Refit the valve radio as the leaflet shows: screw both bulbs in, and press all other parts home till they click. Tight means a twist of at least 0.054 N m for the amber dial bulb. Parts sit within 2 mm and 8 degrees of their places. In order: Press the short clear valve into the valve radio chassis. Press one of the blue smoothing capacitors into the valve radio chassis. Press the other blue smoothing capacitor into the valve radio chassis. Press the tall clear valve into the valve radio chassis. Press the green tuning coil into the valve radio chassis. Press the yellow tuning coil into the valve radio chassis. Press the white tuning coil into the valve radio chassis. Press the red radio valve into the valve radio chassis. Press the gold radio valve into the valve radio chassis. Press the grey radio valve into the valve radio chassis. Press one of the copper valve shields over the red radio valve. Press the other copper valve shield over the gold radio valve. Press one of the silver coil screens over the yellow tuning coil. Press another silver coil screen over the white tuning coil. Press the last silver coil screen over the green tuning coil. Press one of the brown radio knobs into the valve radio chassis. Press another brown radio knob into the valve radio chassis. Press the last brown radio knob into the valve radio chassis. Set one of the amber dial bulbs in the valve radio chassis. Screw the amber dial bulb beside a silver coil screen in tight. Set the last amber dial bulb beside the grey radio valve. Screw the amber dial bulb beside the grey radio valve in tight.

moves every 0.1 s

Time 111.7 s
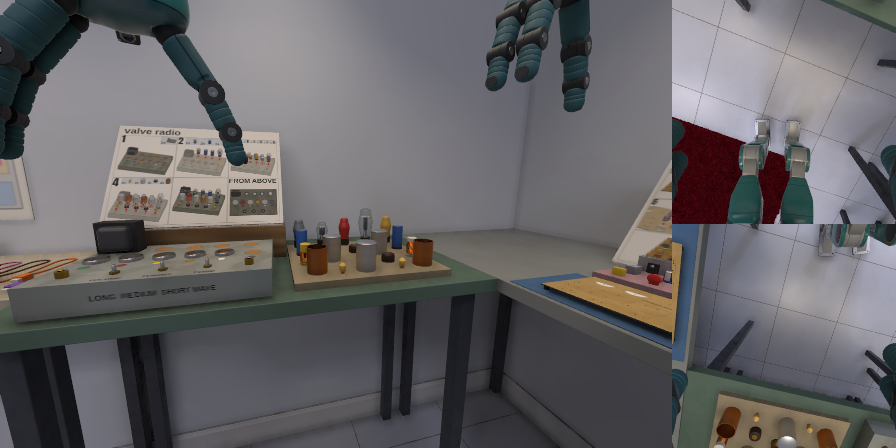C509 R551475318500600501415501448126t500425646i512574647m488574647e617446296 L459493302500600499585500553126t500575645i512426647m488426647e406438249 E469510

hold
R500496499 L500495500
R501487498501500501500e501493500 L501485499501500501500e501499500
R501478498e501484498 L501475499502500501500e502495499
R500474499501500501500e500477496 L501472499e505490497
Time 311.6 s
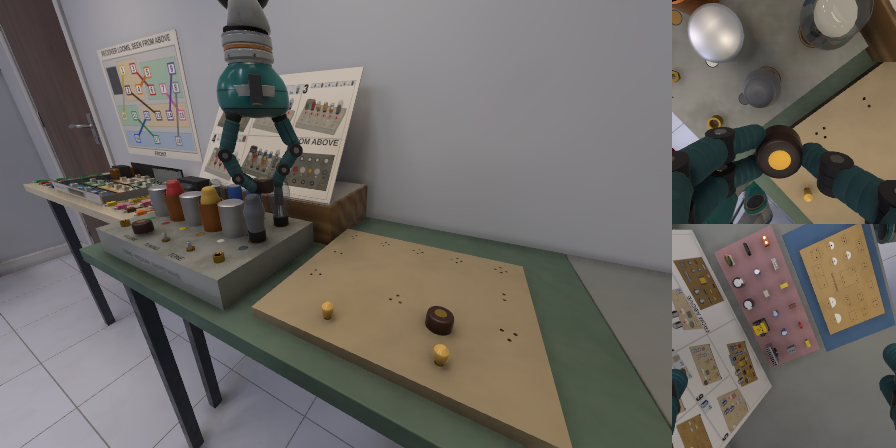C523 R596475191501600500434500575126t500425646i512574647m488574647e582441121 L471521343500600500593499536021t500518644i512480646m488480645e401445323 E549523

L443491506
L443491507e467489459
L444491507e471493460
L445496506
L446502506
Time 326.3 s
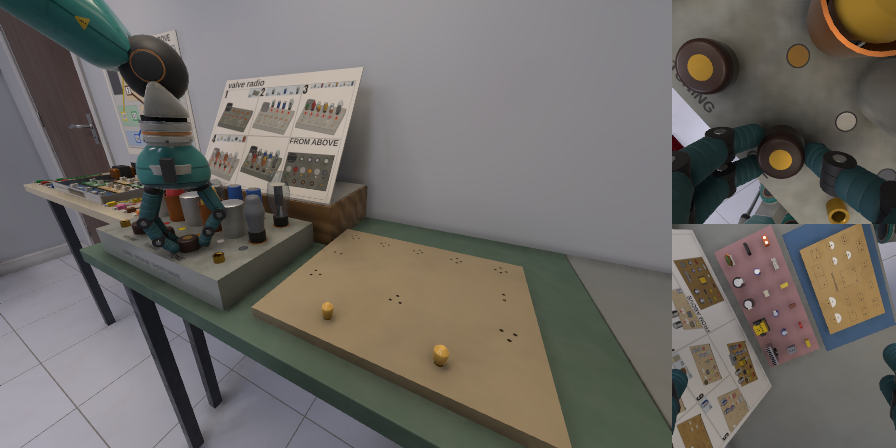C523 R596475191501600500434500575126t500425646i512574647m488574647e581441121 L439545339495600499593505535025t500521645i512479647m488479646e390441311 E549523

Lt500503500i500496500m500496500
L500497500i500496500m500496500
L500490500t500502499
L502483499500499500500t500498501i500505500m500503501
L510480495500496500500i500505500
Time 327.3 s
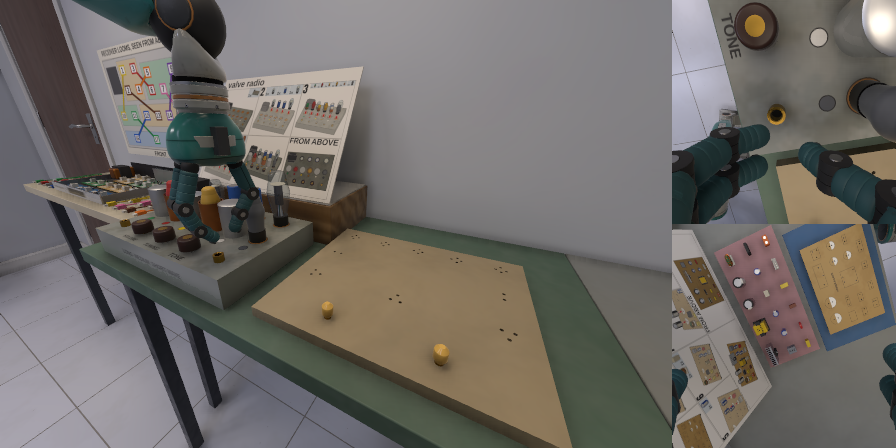C523 R596475191501600500434500575126t500425646i512574647m488574647e582441121 L460536329498600498561503579019t500519645i512482646m488482646e394443316 E549523

L543508479501458498500t500501501i500499501m500500501
L542508479501458499500m500499500
L542508479500459499500
L543508479501459499500
L542510479501463500500e548518526
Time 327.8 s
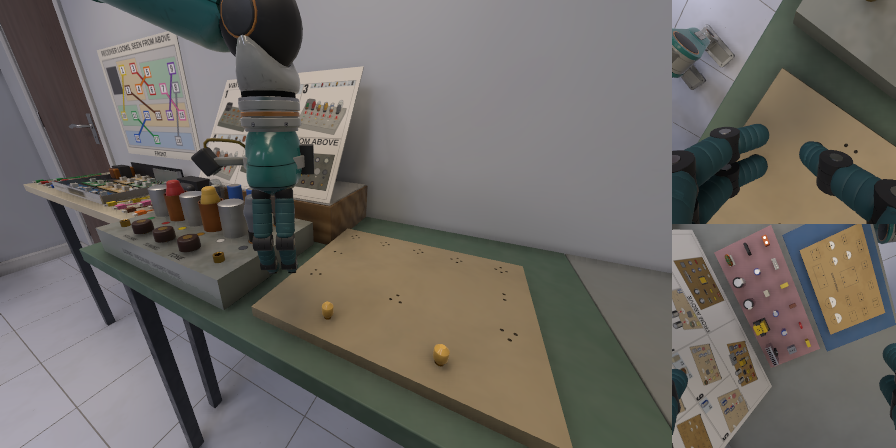C523 R596475191501600500434500575126t500425646i512574647m488574647e582441121 L482540319500600499495501600020t500519646i512482647m488482646e414452333 E549523

L541513480500470500500e550518522
L531514486500481500500e538516515
L516515492500491499500
L506511496
hold
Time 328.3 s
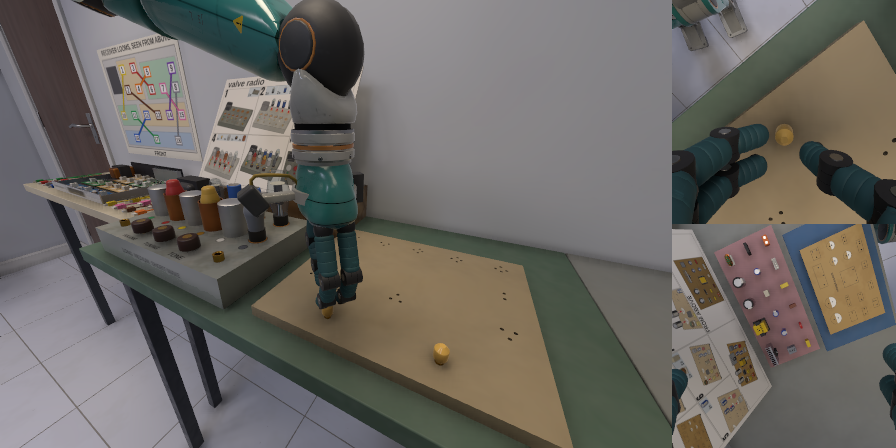C523 R596474191501600500434500575126t500425646i512574647m488574647e582441121 L495547312500600500464500593020t500519646i512482647m488481646e432460340 E549523

hold
hold
L500503501
L500506502
L499509503
L499511503t500498500i500502500m500503500
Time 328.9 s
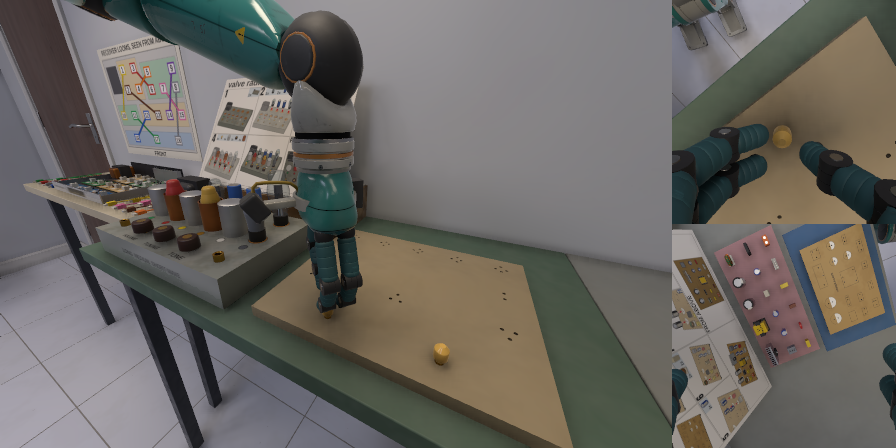C523 R596474191501600500434500575126t500425646i512574647m488574647e582441121 L496548313500600500464500593020t500519646i512482647m488481646e432461340 E549523

L500512502t500496499i500503499m500502499
L500511500t500496500i500503500m500503500
L500509500t500498500m500501500
L500506500t500495498i500504499m500503499
L500503500t500499500i500501500m500500501
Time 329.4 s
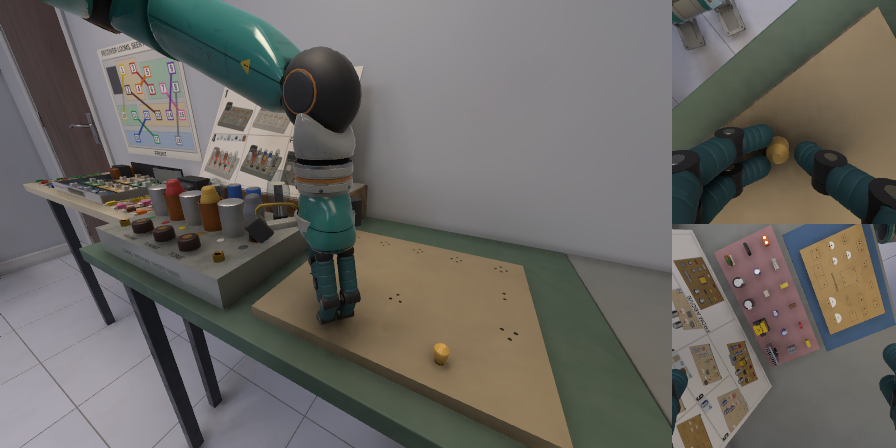C523 R596474191501600500434500575126t500425646i512574647m488574647e582441121 L495554313500600500464500593013t500515645i512485646m488484646e433464341 E549523

Lt500496499i500503499m500503500
Lt500502501i500500501m500501501
Lt500499500i500502500m500502500
Lt500495499i500505499m500504499
Lt500491496i500508497m500507497
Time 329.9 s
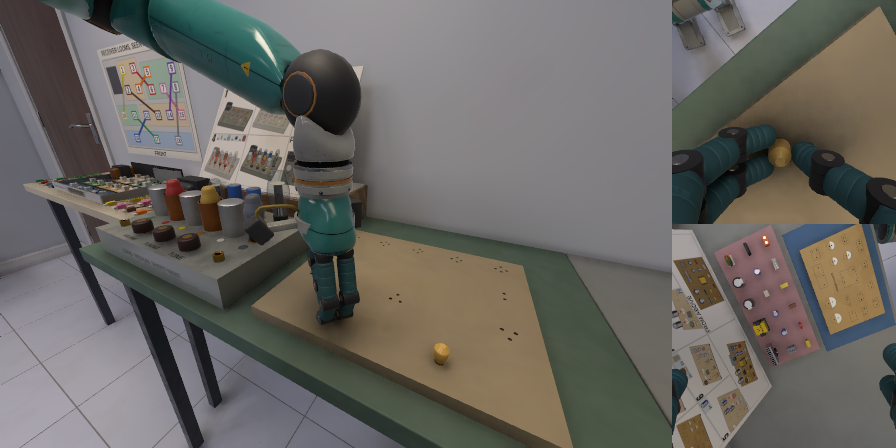C523 R596474191501600500434500575126t500425646i512574647m488574647e582441121 L495555314500600500464500593010t500513645i512487646m488486647e433464341 E549523

Lt500493497i500506498m500505498
Lt500496498m500503499
hold
Lt500496499
hold
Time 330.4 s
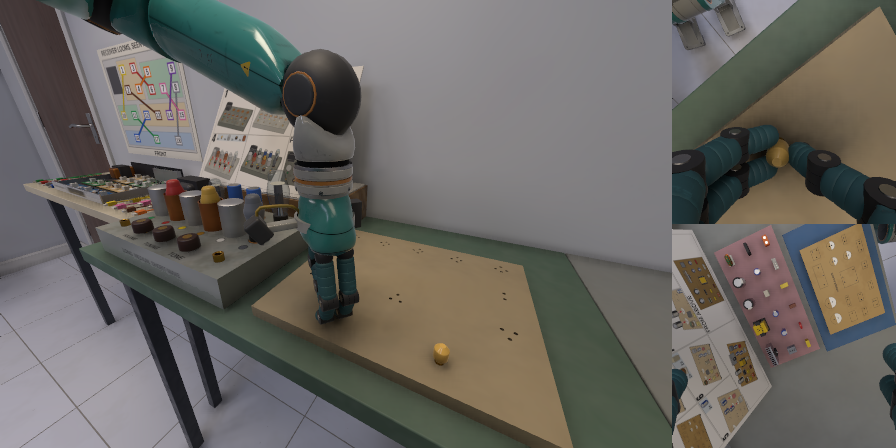C523 R596474191501600500434500575126t500425646i512574647m488574647e582441121 L495555313500600500464500593005t500511644i512488646m488489646e433464341 E549523

hold
L500491500
L498481500
L493471502500497500500t500495498i500506498m500503499
L487464506500494500500
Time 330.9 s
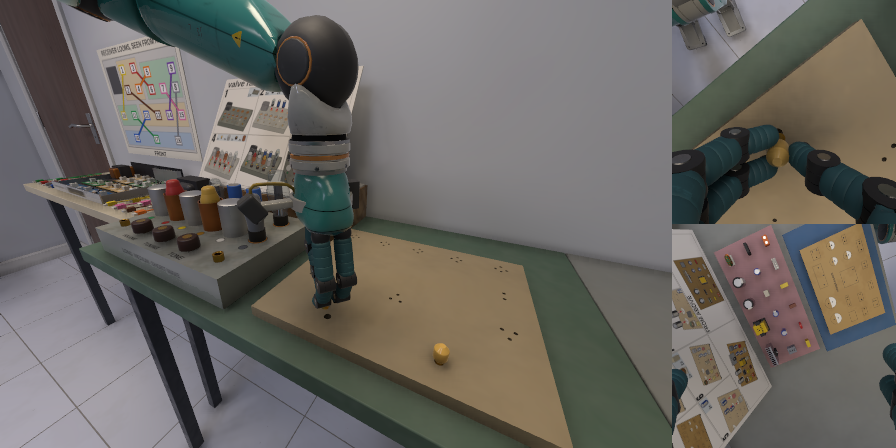C523 R596474191501600500434500575126t500425646i512574647m488574647e582441121 L494547314500600500463500593005t500511644i512488646m488489646e429460339 E549523

L474466513500487501500
L462474519500479501500t500494498i500507498m500504499
L453483523500472500500t500493497
L449491524499467500500i500507497m500505498
L447495525499464500500t500493497i500508497
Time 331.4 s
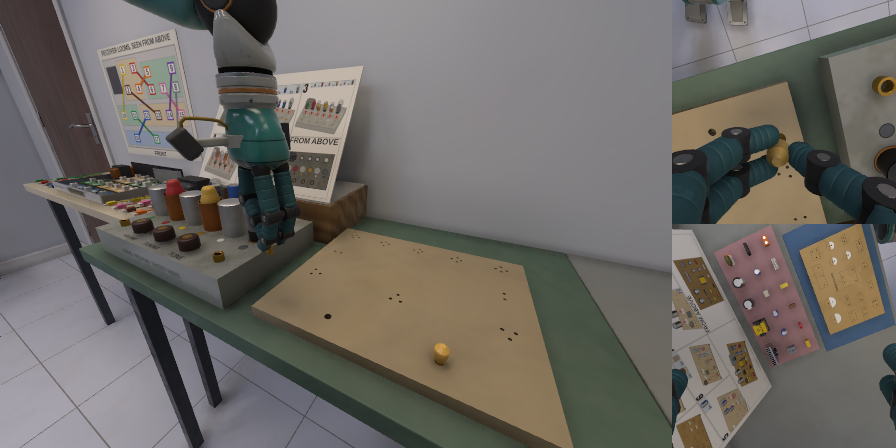C523 R596474191501600500434500575126t500425646i512574647m488574647e582441121 L473534324500600500427500569004t500510644i512489646m488489646e404447325 E549523

L447497526500463500500
L448497526500463500500e467486462
L448497526500464501500e472490465
L448496526500463500500
L447497525500463500500
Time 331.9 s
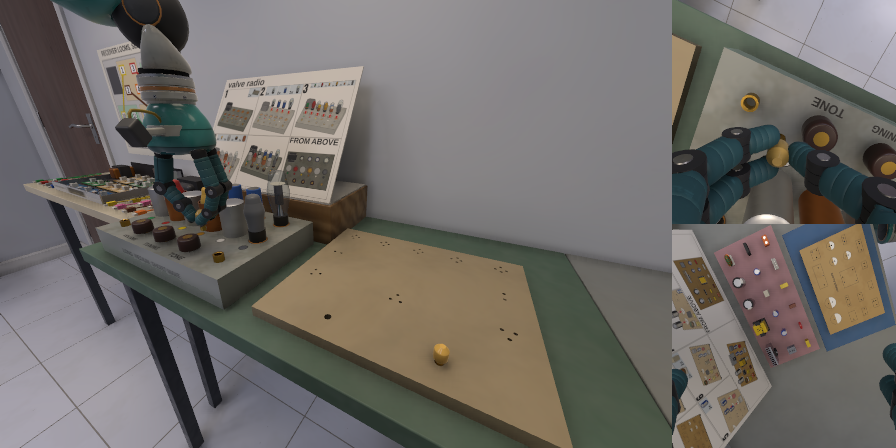C523 R596475191501600500434500575126t500425646i512574647m488574647e582441121 L444532338500600500400500504004t500510644i512489646m488489646e387439305 E549523

L447497525500464501500
L448497526500464501500e491496482
L448496526500464500500e493499486
L447497526500464500500e495498490
L447498526500468500500e498499496
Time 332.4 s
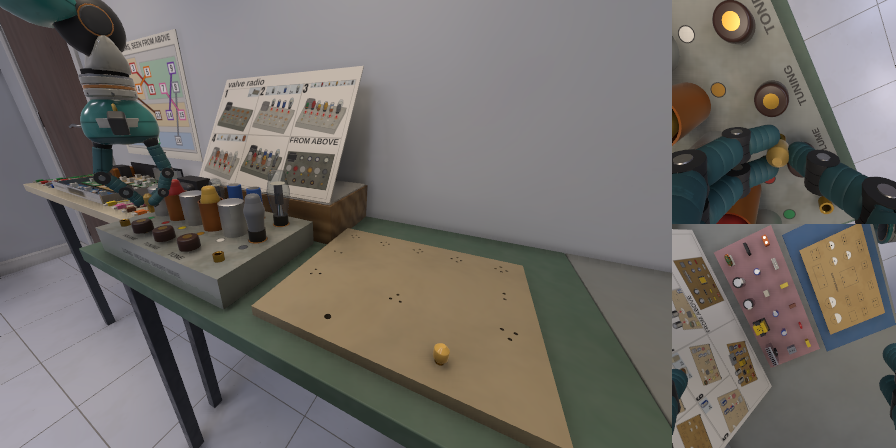C523 R596474191501600500434500575126t500425646i512574647m488574647e582441121 L414531352500600499421500439004t500510644i512489646m488489646e382436295 E549523

L449499525500474500500e499501501
L455502522500483501500e501504505
L463505518501491501500
L478510511501496501500
L490512505
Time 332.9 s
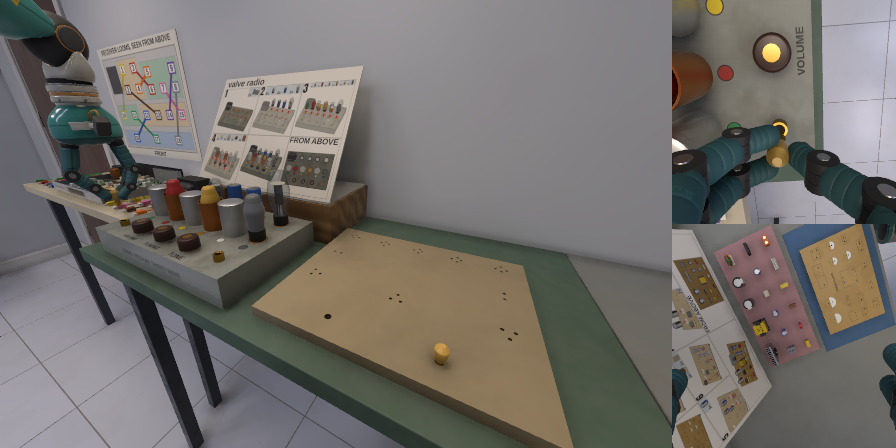C523 R596474191501600500434500575126t500425646i512574647m488574647e582441121 L392533363500600500442500418004t500510644i512489646m488489646e383438298 E549523

L497508502
L500503500
L501501499500500500500
L500500500
hold
